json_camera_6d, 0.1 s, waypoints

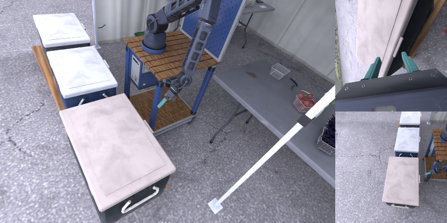R -45 -41 1305, -66 71 24, 15 -19 97, 58. Camera 1444, 18 -67 -72
{"arm": {"position": [-0.045, -0.041, 1.305], "rotation": [-0.737, -0.676, -0.020, 0.146, -0.188, 0.971], "gripper": 0.058}}

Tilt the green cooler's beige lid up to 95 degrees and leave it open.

{"arm": {"position": [-0.061, 0.000, 1.344], "rotation": [-0.635, -0.733, 0.246, 0.248, 0.108, 0.963], "gripper": 0.058}}
